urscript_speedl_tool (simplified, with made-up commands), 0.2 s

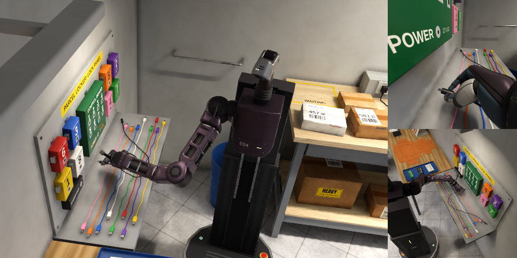R -314 1237 1383, -64 75 14, 20 -1 98, 2, tips 13 29 104, 13 50 105, 6 37 56, -9 35 49, -18 34 45. Base. Camera 2152, 5 59 80, 100 -8 0

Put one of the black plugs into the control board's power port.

speedl(in_tool([0.049, 0.098, -0.174, 0.12, 0.16, 0.05]), a=5)
rq_move(254)
set_thumb([0.006, 0.008, -0.004])
set_index([0.004, -0.008, -0.003])
set_middle([0.000, 0.000, 0.000])
set_ring([0.001, 0.004, -0.005])
set_little([0.000, 0.000, 0.000])
set_base([0.000, 0.000, 0.00])
